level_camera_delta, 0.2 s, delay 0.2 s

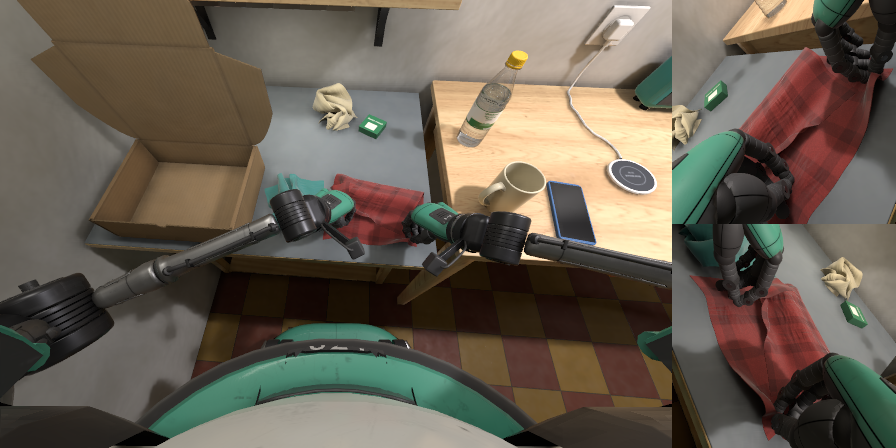R 178 529 233, 0 100 0, -47 0 88, 0, tips 16 49 123, 21 61 124, 4 55 124, -13 55 122, -28 58 109. L 7 529 264, 0 100 1, -57 1 -82, 0, tips 17 -60 119, 21 -67 124, 5 -41 123, -12 -53 121, -28 -54 109. Base. Head 0 55. Camera 543, 0 89 46, 100 0 0

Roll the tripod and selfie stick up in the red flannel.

R501503500499500500500t502522489i499489497m501493497r500500500l500500500 L499497499502500498500t501488493i499510498m500503499r500500500l500500500
